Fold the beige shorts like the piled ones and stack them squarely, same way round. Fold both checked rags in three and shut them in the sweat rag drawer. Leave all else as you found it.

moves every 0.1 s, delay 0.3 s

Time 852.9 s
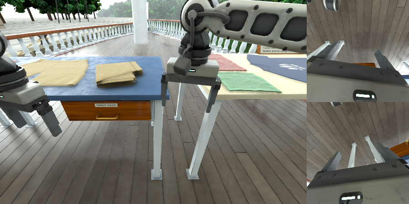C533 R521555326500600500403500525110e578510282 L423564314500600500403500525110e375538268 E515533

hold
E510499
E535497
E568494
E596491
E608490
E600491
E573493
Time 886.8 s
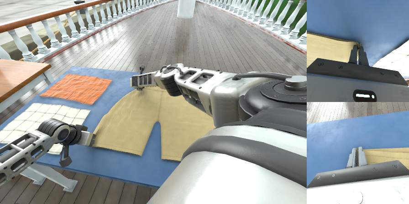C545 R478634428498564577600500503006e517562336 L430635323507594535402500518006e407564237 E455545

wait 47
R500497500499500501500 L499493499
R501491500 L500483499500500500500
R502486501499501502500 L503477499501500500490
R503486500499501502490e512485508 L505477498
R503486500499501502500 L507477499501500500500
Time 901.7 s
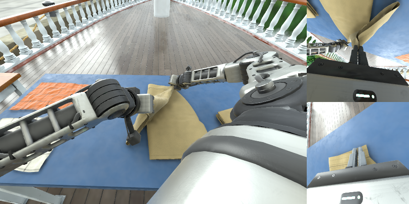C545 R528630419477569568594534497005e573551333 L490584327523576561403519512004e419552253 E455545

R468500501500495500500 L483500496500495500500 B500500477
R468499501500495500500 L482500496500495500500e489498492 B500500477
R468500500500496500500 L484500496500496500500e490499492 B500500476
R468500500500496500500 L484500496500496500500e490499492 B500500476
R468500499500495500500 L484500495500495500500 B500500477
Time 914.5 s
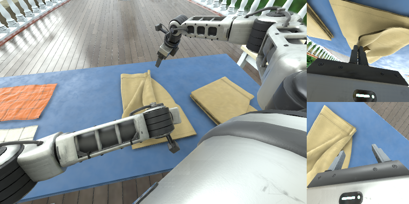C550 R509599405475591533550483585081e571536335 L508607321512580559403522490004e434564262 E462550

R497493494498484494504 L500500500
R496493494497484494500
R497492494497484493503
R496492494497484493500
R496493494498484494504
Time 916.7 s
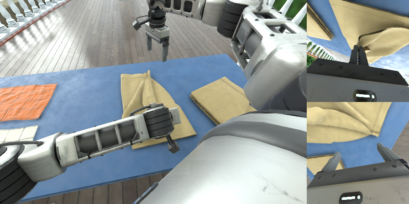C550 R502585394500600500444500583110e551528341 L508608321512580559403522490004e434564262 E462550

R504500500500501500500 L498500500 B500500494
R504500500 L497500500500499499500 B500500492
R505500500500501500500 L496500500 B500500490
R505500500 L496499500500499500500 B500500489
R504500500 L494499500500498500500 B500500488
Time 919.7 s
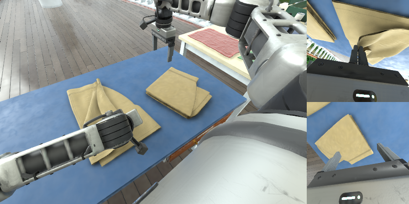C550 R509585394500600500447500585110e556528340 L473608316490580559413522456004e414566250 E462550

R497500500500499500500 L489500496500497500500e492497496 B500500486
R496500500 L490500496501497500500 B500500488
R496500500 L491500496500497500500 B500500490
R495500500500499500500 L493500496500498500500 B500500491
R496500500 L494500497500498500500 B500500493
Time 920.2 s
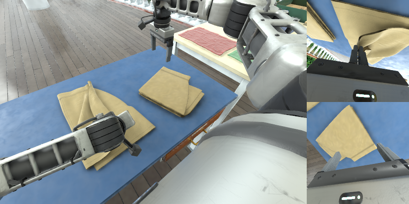C550 R507585394500600500446500584110e555528340 L466607314486580559416522450004e411566247 E462550

R496500500 L495500498 B500500495
R495500500500499500500 L495500498500499500500 B500500497
R495500500 L496500498 B500500498
R496500500 L498500499500499499500
R497500500 L499499500
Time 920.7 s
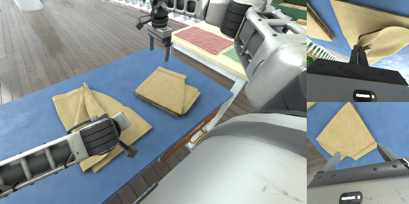C550 R505585394500600500445500583110e553528341 L463607312484580558418522447004e408566246 E462550

R497500500500499500500 L498500499500499500500
hold
L500500500
R500500500
hold
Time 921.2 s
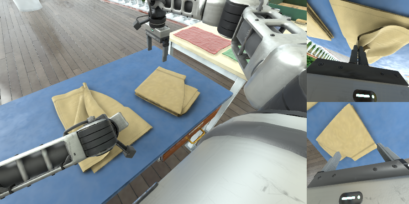C550 R503585394500600500443500582110e551528341 L462607311483580558419522445004e408566245 E462550

hold
L500500500 E502501
E519503
E543506
E561508
E559507
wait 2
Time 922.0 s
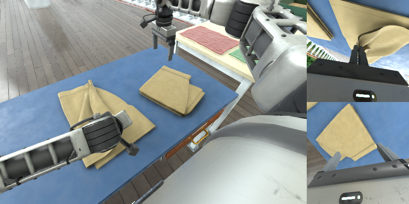C550 R514585394500600500449500586110e559528337 L467607314487580559416522451004e409566251 E466551

hold
hold
hold
hold
hold
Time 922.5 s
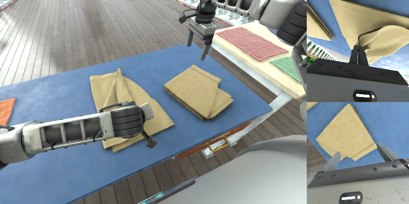C552 R547584387500600500468500595110e579528323 L485607319499580560408522469004e415566270 E478552

L509504501497499501500
L518508502495499501500
L522509502494499501500
L520509501493499502500
L518509500493499502500
L517510501494499501500
L516510501494499501500
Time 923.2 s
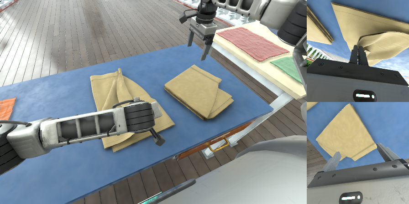C552 R547584387500600500468500595110e579528323 L491610320497584555408519466004e422567272 E478552

L514510500494499502500
L512510499494499501500
L512510500495499500500
L511511500495499500500e515500502
L510511499495500501500e514499502
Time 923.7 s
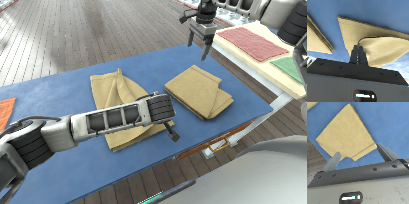C552 R547584387500600500468500595110e579528323 L500615320493590544408511463004e435568275 E478552

L510511499495500501500e514500501
L509511499495499500500
L508511499495499500500
L507511499495500500500
L506512498495500500500
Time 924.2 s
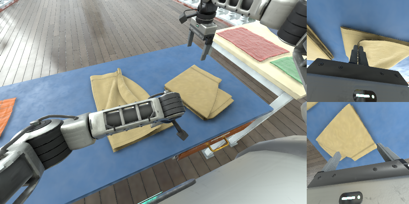C552 R547584387500600500468500595110e579528323 L506621320491594534408506461004e443569276 E478552

L505511498495499500500
L503507499
hold
hold
hold
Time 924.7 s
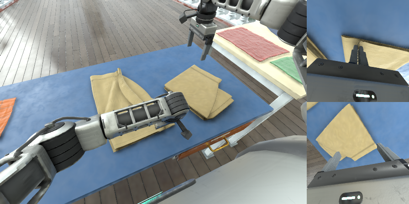C552 R547584387500600500468500595110e579528323 L510628319491596525409502459004e450570275 E478552

L502500501500500500511
L504500502500500499526
L505501502501500497500
L506501503501500497500
L507500503502499496500
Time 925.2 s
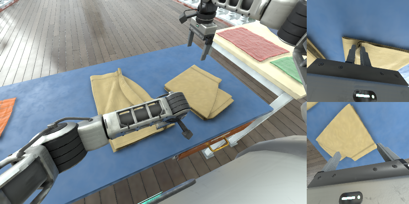C552 R547584387500600500468500595110e579528323 L511628319491597524409502459028e450570275 E478552

L508499503503500494500
L509500504503500493500
L509500504503500492504
L510500504503500493500
L510500504503500493500
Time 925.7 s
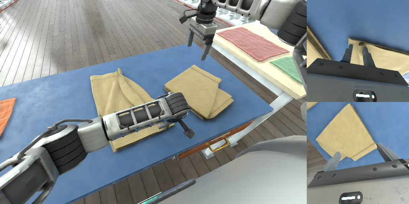C552 R547584387500600500468500595110e579528323 L514628321499596528409511459030e450571274 E478552

L511500504503500493500
L511500505503500494500
L511500505502500494500
L512500505502500493500
L511500504503500493500e499501499
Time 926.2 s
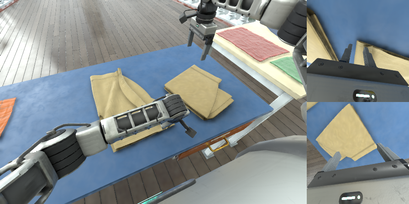C552 R547584387500600500468500595110e579528323 L520628323512594533412526460034e449574273 E478552

L509500503503500494500
L507500503503500494500
L505498502503500494503
L501489502502501497500
L498480502501502499503
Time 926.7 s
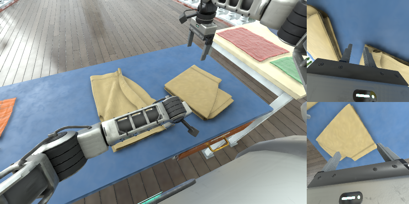C552 R547584387500600500468500595110e579528323 L526629325523590538416538461034e449575272 E478552

L496473503500502501500
L494469504500503502503
L491472504499507504500
L487478503498511507503e492480513
L482481502497513509500
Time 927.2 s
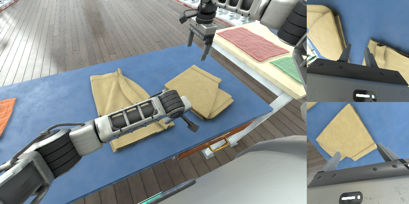C552 R547584387500600500468500595110e579528323 L525619327527588539416541465043e446574273 E478552

L477481501497513509500
L472481499497513508500
L468482498497513508505
L465483498497513509500
L462485498497513509503
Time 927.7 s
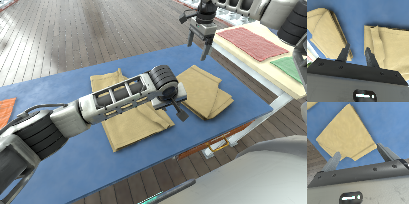C552 R547584387500600500468500595110e579528323 L516607328522593530406528483046e441564278 E478552

L461486498497513509500
L460487497497513509503
L459490497497513509500
L459492498497513509503e476485497
L461494498497513509500e478486496
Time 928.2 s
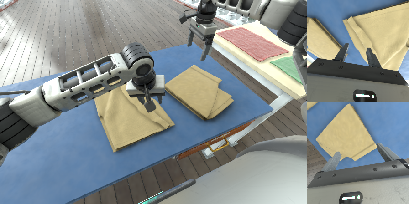C552 R547584387500600500468500595110e579528323 L495598327513597521401512506057e428556280 E478552

L464496498497513508500e481489495
L465498499497514505500e479492492
L466500499497515503503
L466500499497515502500
L466500500498515502500
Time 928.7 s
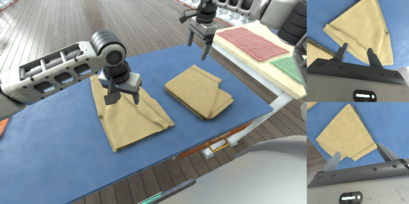C552 R547584387500600500468500595110e579528323 L474594325502599514405498531060e415549277 E478552

L466500500498515501500
L466500499497515501500
L466501500497516502500
L466501500498516502504
L465501500498515502500
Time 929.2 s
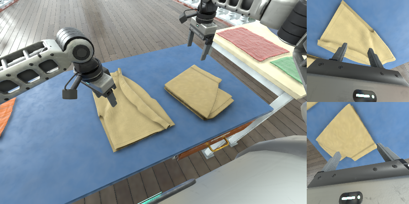C552 R547584387500600500468500595110e579528323 L455594325502600508418497557063e403547271 E478552

L464502500498515501500
L465503499497516501500
L465503499497516502503
L465503500498515502500
L467503500498514501500e491495491
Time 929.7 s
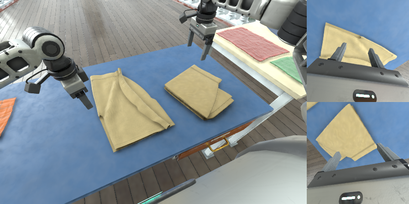C552 R547584387500600500468500595110e579528323 L435595325502600503439498579067e395545264 E478552

L480502500499509501500e495494496
hold
L500500500
L500500500500500500500
hold
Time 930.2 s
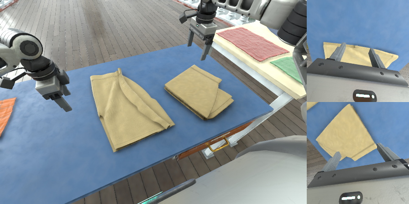C552 R547584387500600500468500595110e579528323 L421596325499600500459500591070e390543260 E478552

hold
R484502494500499501500
R469505488499498501500
R463507485499497501500
R463507486500497501500
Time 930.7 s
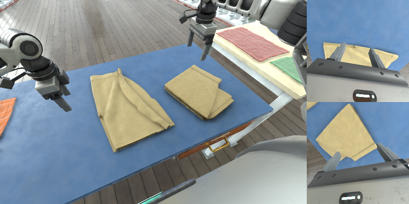C552 R546584387500600500468500595110e579528323 L420596325499600500459500591070e390542259 E478552

R465507486500497502500
R465508486499497502500
R465509487499497501500
R466510487499497501500
R467511487499497502500
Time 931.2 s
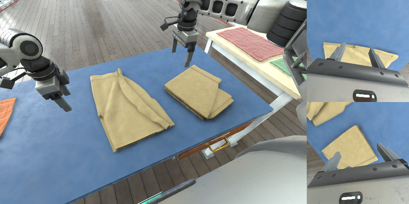C552 R526588379498600499463500593110e575529325 L420596325499600500459500591070e390542260 E478552

R467511487499498502500
R468511488500498501500
R468511488500497501500
R469512488499497502500
R469512489499497502500
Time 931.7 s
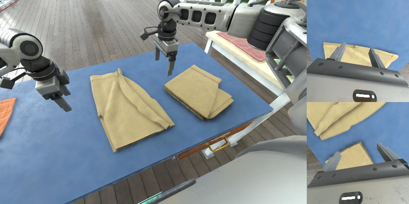C552 R507594372495600497458500591110e566532327 L420596325499600500459500591070e390542259 E478552

R470512489499497502500
R470513489500497501500
R469514488500498501500
R467515488499498501500
R466516487499498502500
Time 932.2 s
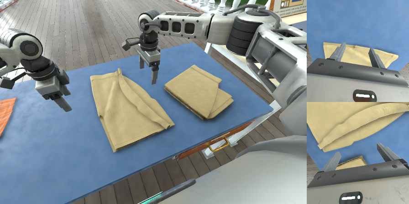C552 R490601366493600496453500588110e555536329 L420596325499600500459500591070e390542260 E478552

R465517487500498502500
R466519487500498501500
R467520488499497501500
R471520490
R475519492500498502500
